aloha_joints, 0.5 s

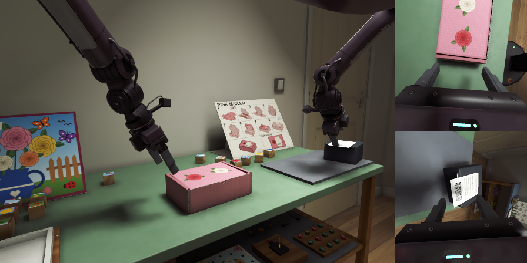R joints 74 67 -123 87 -49 -49 100, 406 -572 133, 17 -68 -71, 17 -69 70, 65. L joints 82 39 -126 87 -27 11 53, 484 121 129, 4 -45 -89, -100 -5 -2, 90. Torso joints 917. Base. Camera -93 346 323, 85 -49 -17, -50 -86 -3
[1.439, 0.672, -2.194, 1.525, -0.479, 0.196, 0.928, 0.82, 1.288, 1.166, -2.140, 1.524, -0.854, -0.852, 1.744, 0.59, 0.917, 0.000, 0.000, 0.000]

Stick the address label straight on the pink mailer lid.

[1.439, 0.672, -2.195, 1.525, -0.479, 0.196, 0.927, 0.82, 1.226, 1.115, -2.164, 1.378, -0.723, -0.778, 1.670, 0.56, 0.917, 0.000, 0.000, 0.000]
